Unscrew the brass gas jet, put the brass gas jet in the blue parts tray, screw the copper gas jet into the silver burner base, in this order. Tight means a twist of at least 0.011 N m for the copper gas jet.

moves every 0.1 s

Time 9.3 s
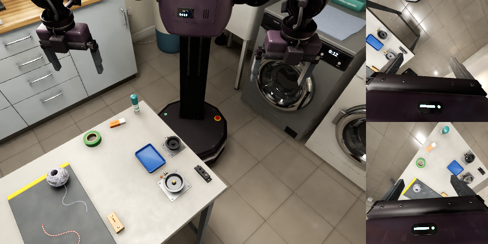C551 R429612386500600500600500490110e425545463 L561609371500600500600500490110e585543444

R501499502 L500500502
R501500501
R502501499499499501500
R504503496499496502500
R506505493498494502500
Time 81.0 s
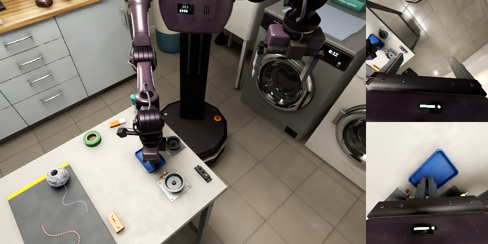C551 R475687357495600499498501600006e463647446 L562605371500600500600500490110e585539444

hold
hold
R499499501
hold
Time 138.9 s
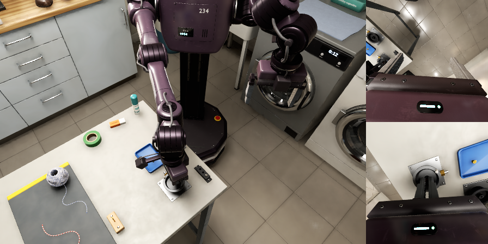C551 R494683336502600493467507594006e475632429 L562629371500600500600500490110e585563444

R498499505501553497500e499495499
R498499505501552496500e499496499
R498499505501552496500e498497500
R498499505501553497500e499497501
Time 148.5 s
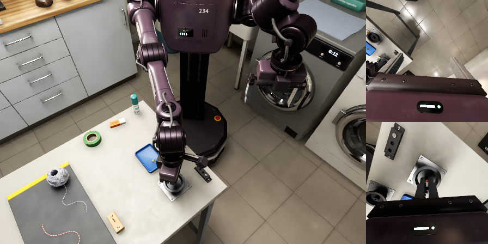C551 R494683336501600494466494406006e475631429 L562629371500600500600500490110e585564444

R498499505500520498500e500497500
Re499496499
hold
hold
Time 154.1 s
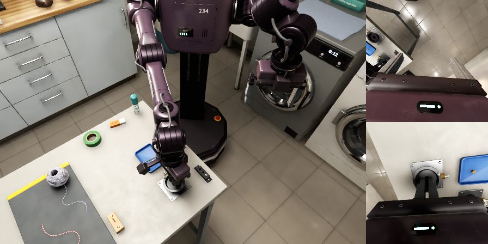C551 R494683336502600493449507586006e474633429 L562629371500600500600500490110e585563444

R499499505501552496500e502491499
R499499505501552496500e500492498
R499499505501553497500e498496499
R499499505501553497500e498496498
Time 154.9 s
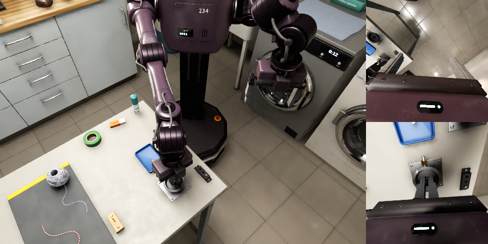C551 R494683336501600494588502548006e475631429 L562629371500600500600500490110e585563444

R499499505500553496500e501497499
R499499505501553496500e498497499
R499499505501552496500e499497499
R499499505501552496500e499497499
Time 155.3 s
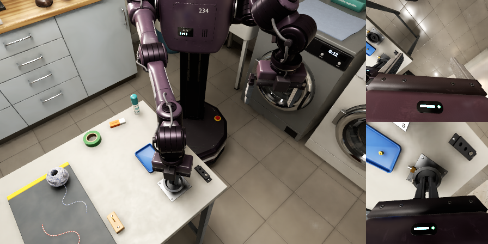C551 R494683336501600493595497470006e475632429 L562629371500600500600500490110e585563444

R499499505501553496500e498496499
R499499505501553496500e498496499
R499499505501553496500e498497500
R498499505501553496500e499496500
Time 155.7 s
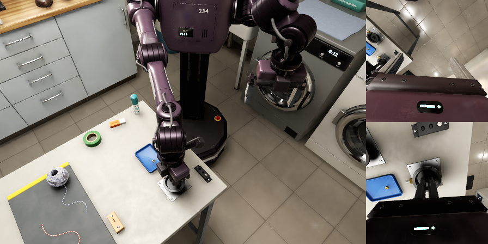C551 R494683336501600494544494411006e475632429 L562629371500600500600500490110e585564444

R498499505500553496500e500497498
R499499505500553496500e501497498
R499499505501553496500e499496499
R499499505501541497500e497497498
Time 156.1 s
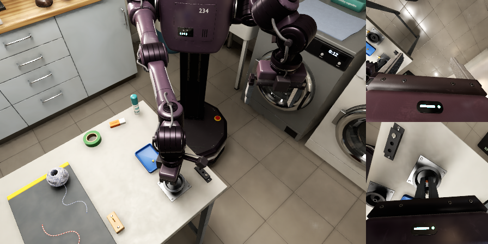C551 R494683336502600493466494406006e475631429 L562629371500600500600500490110e585564444

R498499505500519499500
R498499505500504500500
hold
hold
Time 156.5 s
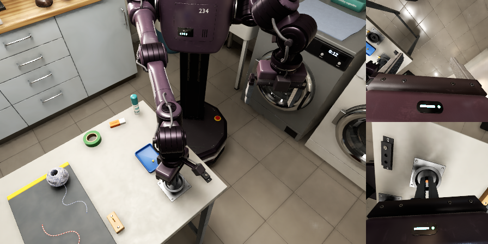C551 R494683336501600493450495413006e475631429 L562629371500600500600500490110e585563444

hold
R498499505500500500508
hold
hold
hold
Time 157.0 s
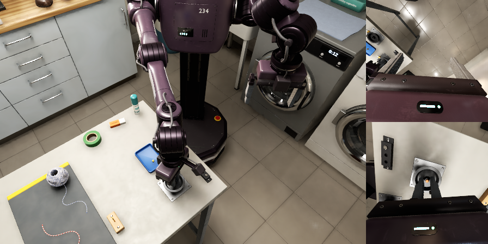C551 R494683336501600494450495413014e475631429 L562629371500600500600500490110e585563444

hold
hold
R499499504500488500500
R499498504499467502500
R498498504499452503500
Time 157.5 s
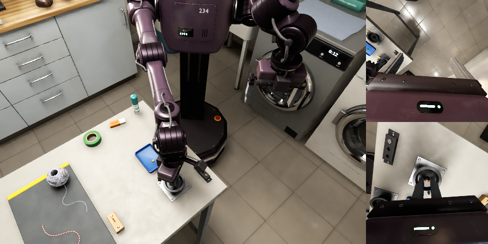C551 R494683336501600493472494404014e474632429 L562629371500600500600500490110e585563444

R498500505499447503500
R499498505499447503500
R498500505499448503500e497492497
R499498504499448503500e500495499
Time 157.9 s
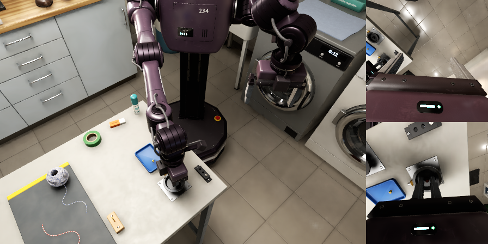C551 R494683336501600493550493413014e472630428 L562629371500600500600500490110e585563444

R499499505499447503500e500496499
R499498505499447503500e500496499
R498499504499448503500e501498499
R499500504499447504500e501498500
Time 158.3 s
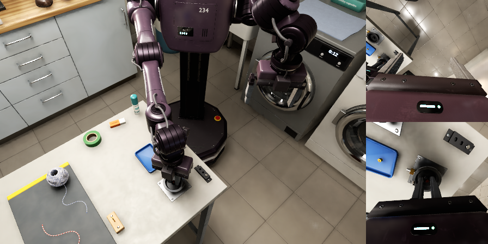C551 R494683336502600493597496475014e472630428 L562629371500600500600500490110e585563444

R499499505499447504500e501497499
R499498505499447504500e500495499
R499499505499447503500e500496499
R498499504499448503500e499496500
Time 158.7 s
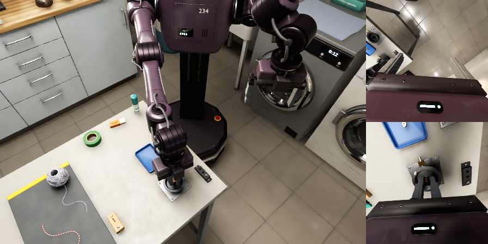C551 R494683336502600493585502553014e472630428 L562629371500600500600500490110e585563444

R498499505499448504500e499498500
R498499505499447504500e501498499
R499499504499447503500e500496500
R499499504499447503500e501495499
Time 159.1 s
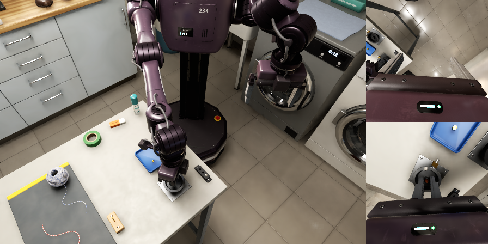C551 R494683336502600494521506598014e472630428 L562629371500600500600500490110e585563444

R498499504499447504500e500497501
R499499505499447504500e499498501
R499499505499447503500e500500500
R498499504499447503500e500498500
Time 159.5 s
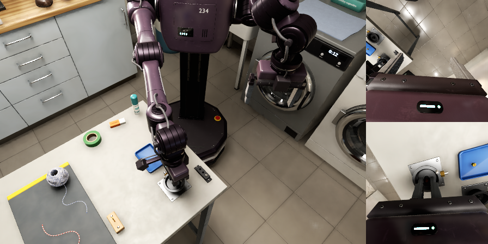C551 R494683336502600494444506583014e472630428 L562629371500600500600500490110e585563444

R499499504499447503500e501497500
R499498504499447503500e500494500
R499499505499447504500e499496500
R498499504499459503500e499495500
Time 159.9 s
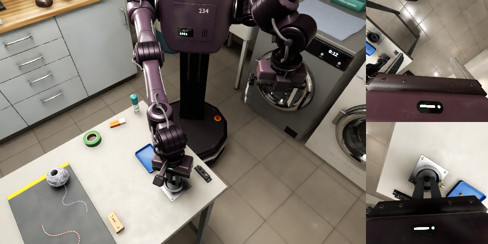C551 R494683336501600494401502516014e472629428 L562629371500600500600500490110e585563444

R498500504499481501500e498495499
Re499496499
hold
hold
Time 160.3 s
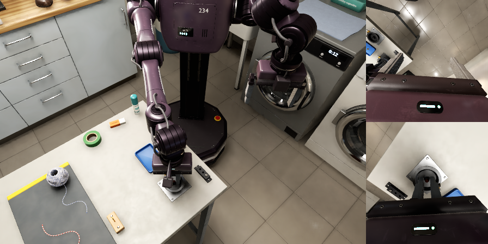C551 R494683336501600493400501500014e472629428 L562629371500600500600500490110e585563444

R499499505500500500494
hold
hold
R499499505500500500497
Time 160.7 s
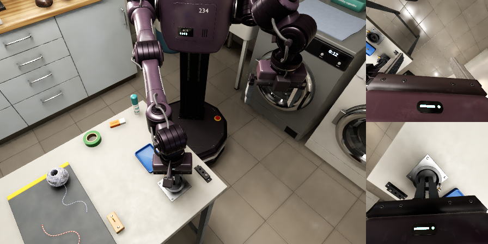C551 R494683336501600493400501500007e472628428 L562629371500600500600500490110e585563444

hold
hold
R499499505500512499500
R499499505500534497500e498502500
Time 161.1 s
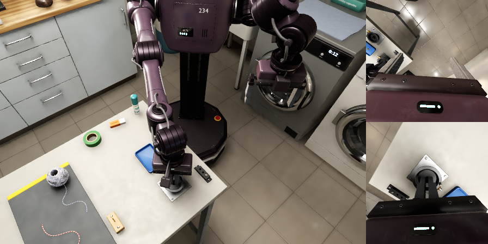C551 R494683336501600494401502514006e472629428 L562629371500600500600500490110e585563444

R499499505500549496500e498494498
R499499505501553496500e501501501
R499499505501554496500e505511502
R499499505501554496500
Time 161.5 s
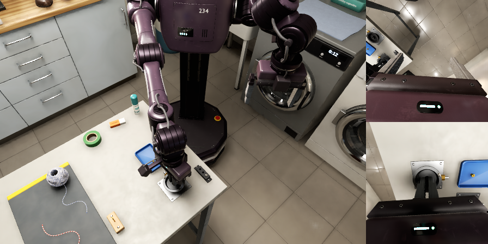C551 R494683336502600494442506581006e472631428 L562629371500600500600500490110e585563444

R499499505501554496500
R499499505501554497500
R499499505501554497500e504492501
R499499505500554496500e502499499
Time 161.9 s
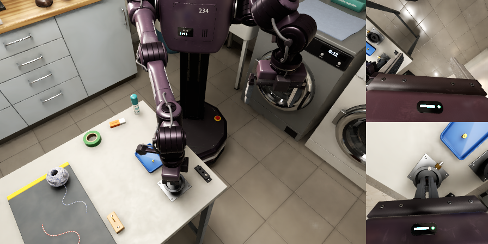C551 R494683336501600493520506598006e475631429 L562629371500600500600500490110e585563444

R499499505501553496500e499499501
R499499505501553496500e498497499
R499499505501554496500e499495499
R499499505501554496500e499495499
